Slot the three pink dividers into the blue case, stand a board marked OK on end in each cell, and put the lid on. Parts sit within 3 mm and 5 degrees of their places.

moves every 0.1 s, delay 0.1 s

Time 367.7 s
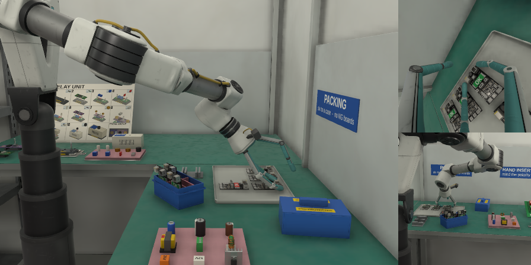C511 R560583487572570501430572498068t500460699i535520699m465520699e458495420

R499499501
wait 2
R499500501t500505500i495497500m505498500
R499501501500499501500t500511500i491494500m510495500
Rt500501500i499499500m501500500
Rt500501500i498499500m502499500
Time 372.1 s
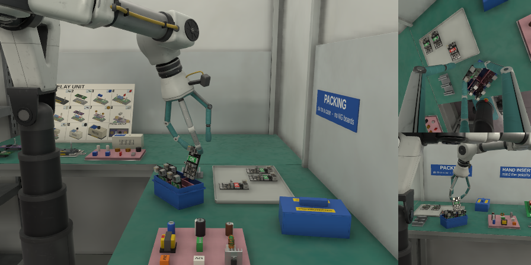C511 R499552467532592523425539447054t500467699i529516700m471517699e428469378

hold
hold
hold
hold
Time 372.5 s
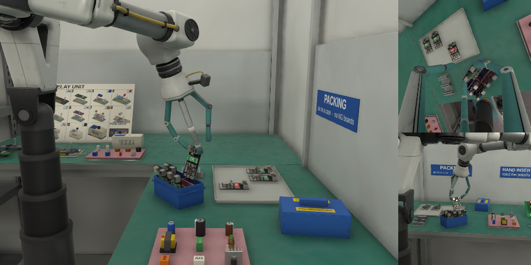C511 R499552467532592523425539447054t500467699i529516700m471517699e428469378

hold
hold
hold
hold
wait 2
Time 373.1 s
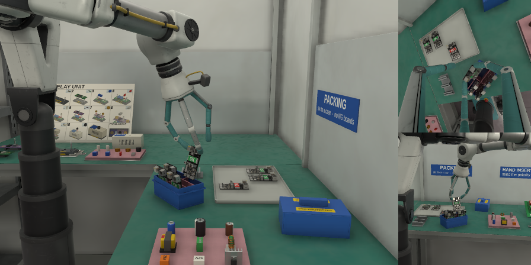C511 R499552467532592523425539447054t500467699i529516700m471517699e428469378

hold
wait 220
R495502498
R492505496
R489510494
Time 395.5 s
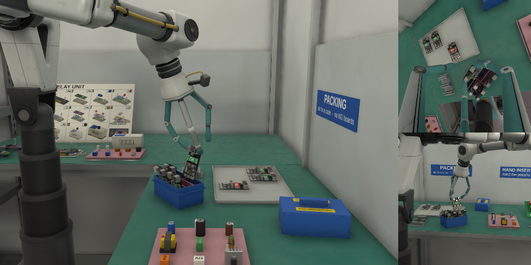C511 R498553467532592523425539447054t500467699i529516700m471517699e428469378

R490512494
R492515496
R495517498
R497517500499500501500
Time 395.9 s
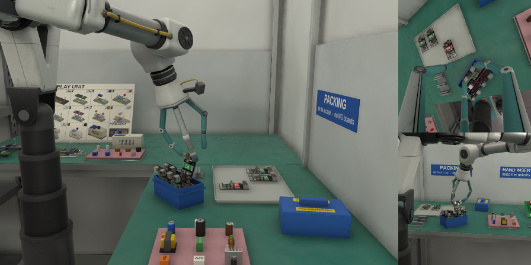C511 R495557464532592523425539447054t500467699i529516700m471517699e425470376

R498517501498500503500
R499516501495500506500e515503510
R499514501492500510500e522499513
R497509500491500512500
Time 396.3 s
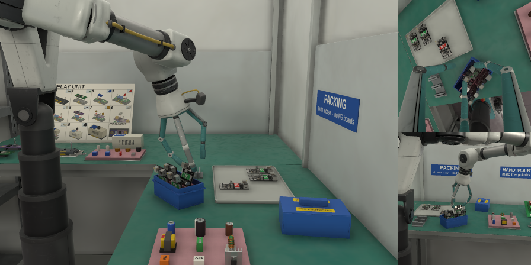C511 R495564464528594520423534445054t500467699i529516700m471517699e427472377

R494505498490500513500
R493503497492500511500
R493503497494500508500
R495504498
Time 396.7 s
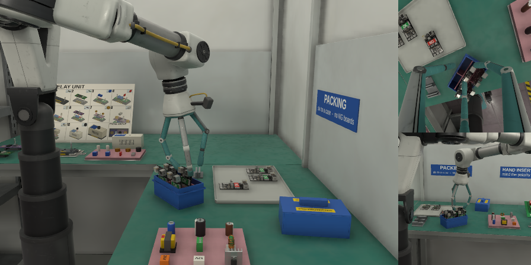C511 R492566462514599510420517443054t500467699i529516700m471517699e435471383

R497504500498500502500
R498503501
hold
hold
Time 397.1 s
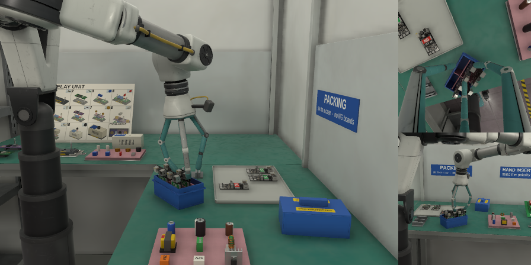C511 R491568462511599508419514442054t500467699i529516700m471516699e437472384

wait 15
R499498501
R499497501t500499500i499500500m501500500
R499492501t500498500i501501500m499501500
R499487501t500497500i502501500m498501500
R499483501i502501500
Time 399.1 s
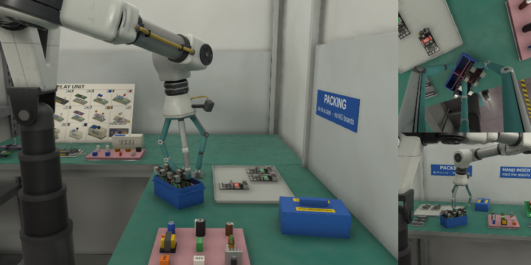C511 R491568462511599508419513442055t500466699i529517700m470517700e437472384

R499483501i501501500
R503480504500501499500
R510478508500503497500
R521483516500506494500
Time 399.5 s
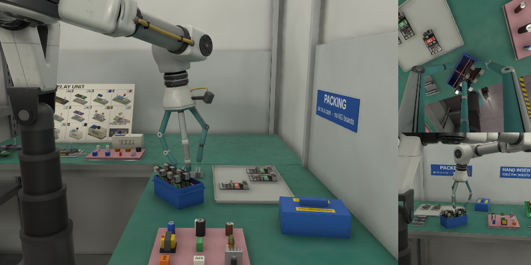C511 R492562462511599508419514443059t500464699i531518700m469517700e437470384

R532492523500509491500
R541503528501512488500
R545510532501513487500
R547513533502513486500e527510529
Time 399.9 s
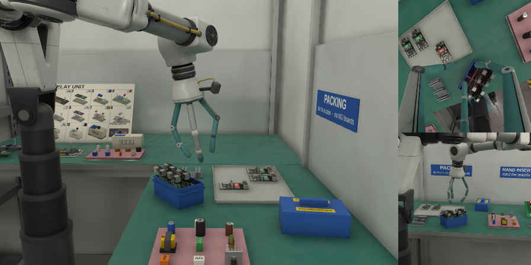C511 R502559468521598507416521450059t500464699i531518700m469517700e443470389

R547514534502513485500e527510531
R548514534503513484500
R547514534504513485500
R547514533504513485500
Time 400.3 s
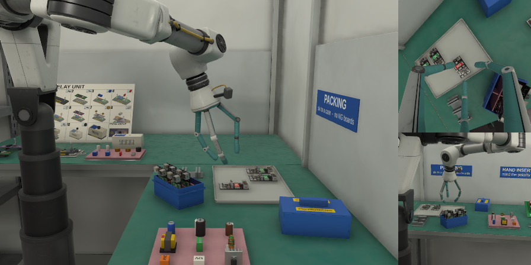C511 R519563479537593504414536465059t500464699i531518700m469517700e452473400

R547514533505513485500
R547514533505512484500
R547515534506512484500
R547515533506512484500e514523541
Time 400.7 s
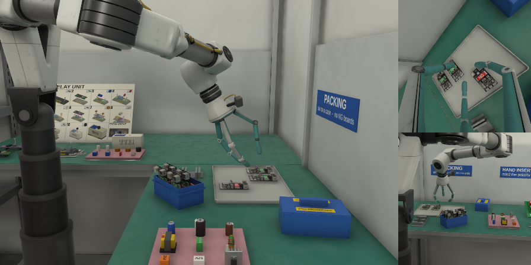C511 R537568490553585502417552480059t500464699i531518700m469517700e460480413

R545516532506511485500e512523542
R540516529506509486500e509522539
R532517524505507488500
R521514515504505492500
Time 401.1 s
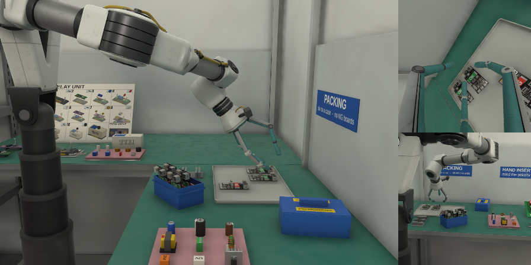C511 R554573501567575500426567495059t500464699i531518700m469517700e464488427

R511509508502503495500
R504505503
hold
hold
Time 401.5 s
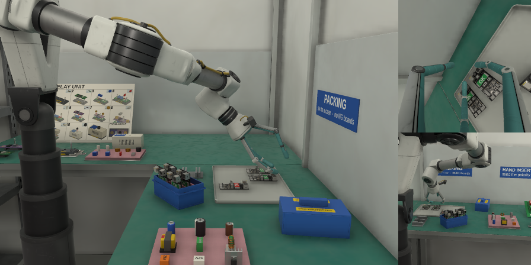C511 R560577505572570500430572501059t500464699i531518700m469517700e465492434

hold
R498503501t500497500i502501500m498502500
R498507500t500495500i504502500m496503500
R498512500
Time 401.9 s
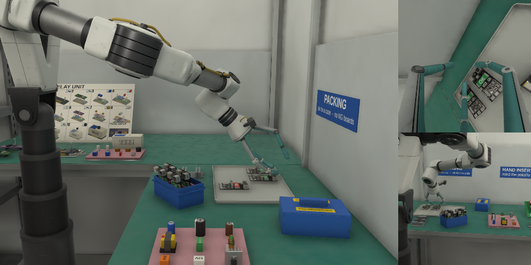C511 R560578505572569500431572501062t500463699i532518700m468518699e465493434

R498512501
R498510501
R499506501
hold
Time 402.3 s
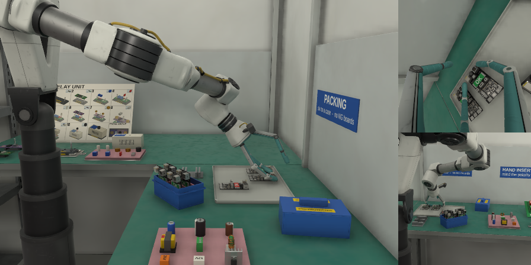C511 R560582505572569500431572500068t500460699i535520700m465520699e464495435

R499501501
hold
R499499501
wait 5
R499498500
hold
hold
R500500501t500505500i495497500m505497500
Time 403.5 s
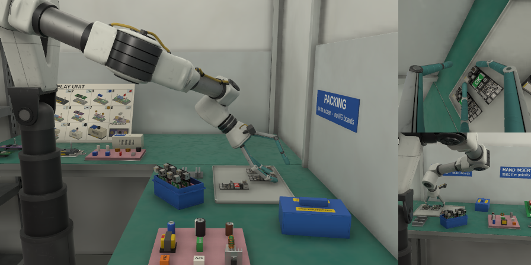C511 R560583505572569500431572501068t500460699i535520700m465520699e464495435

R500501501499501501500t500511500i490495500m510494500
Rt500501500i498499500m502499500
Rt500501500i498499500m502499500
R499499501500500500500
